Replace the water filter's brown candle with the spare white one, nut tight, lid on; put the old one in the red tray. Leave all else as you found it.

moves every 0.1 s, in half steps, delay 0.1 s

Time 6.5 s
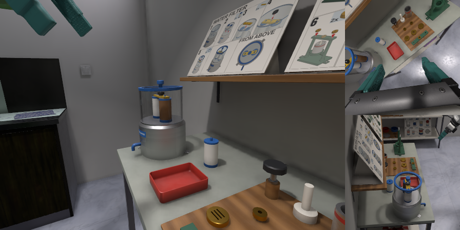C511 R459478326554583514495520402094e369458267

hold
R505504504
R511508510499498497500
R524520523499496497500
R539534535498494495500
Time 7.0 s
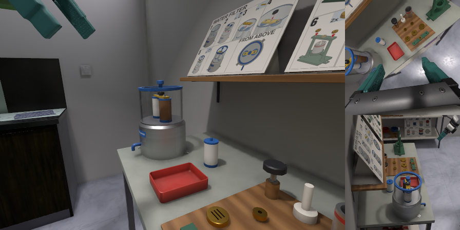C511 R462480328555582514497519402094e372459267

R552546548496492494500
R560552556497490492500
R564556560497490492500
R566558561495490491500
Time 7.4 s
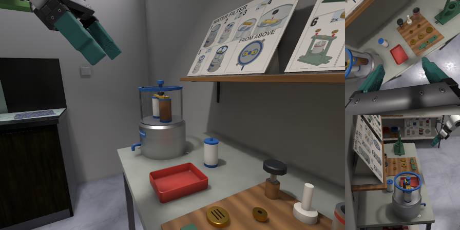C511 R474491339558580516504517402094e388465269

R566558561495490491500
R566558561496490489491
R566558561498490490500
R566558561497490492483
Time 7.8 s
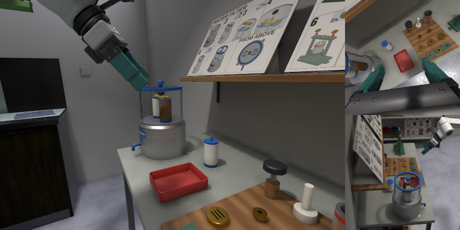C511 R488503352561577519512514402094e404473275

R567558559495490491500
R566558561496490489476
R566558561496490489500
R566556561496490489488
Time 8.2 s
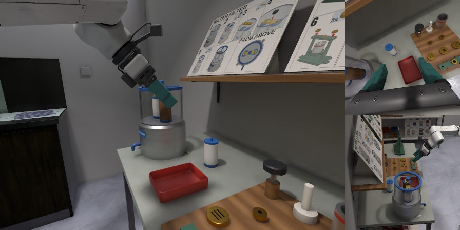C511 R502515364565573521520511403071e417481284

R567556559495490491500
R567558559497490492500
R567558559498490490500
R566558561496490489500e549520555
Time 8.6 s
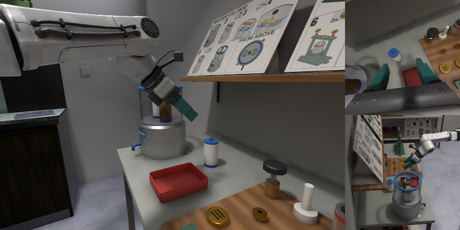C511 R516528377567570524528507404068e428487295

R566556561496490489500
R567556559496490489500
R562554555497490492500
R556548550497492492500
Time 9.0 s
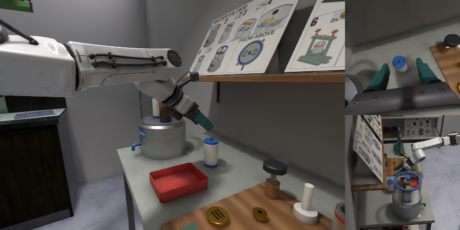C511 R529540389569566528535502406068e438491308

R544536537499494493500
R528522525500496496500
R514510511499498497500
hold
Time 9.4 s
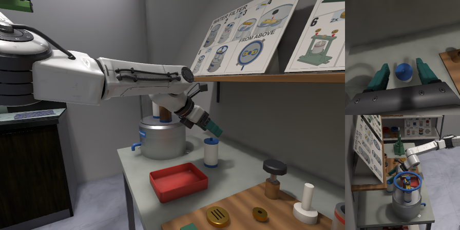C511 R536545395571565529538500408068e442492315

R502500501
hold
hold
R500510500
R500524500500500500497
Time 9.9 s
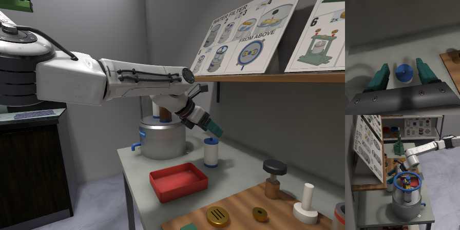C511 R536546395571564529538500408068e442492315

R502542501
R502554501e497516514
R500550500
R500534500
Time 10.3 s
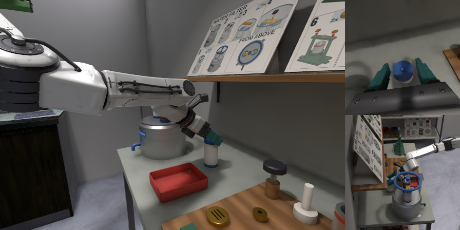C511 R537556395571564529538500408065e442496318

R499516502
hold
hold
R501498498502500501460
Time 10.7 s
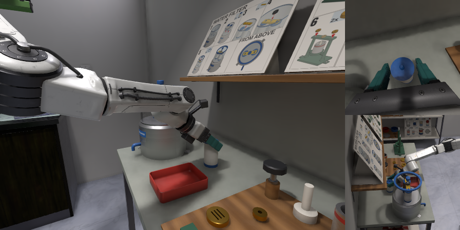C511 R537558396571564529538500408065e441497319

R501498498502500501460
R500500500500500500460
R499500502
hold
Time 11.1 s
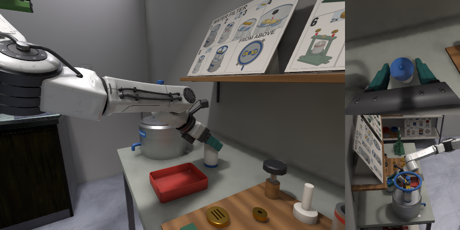C511 R537558396571564530538500408055e441497319

R500498500500500500460
R500498500500500500490
R500498500500500500490
R500498500500500500490
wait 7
R498496499
hold
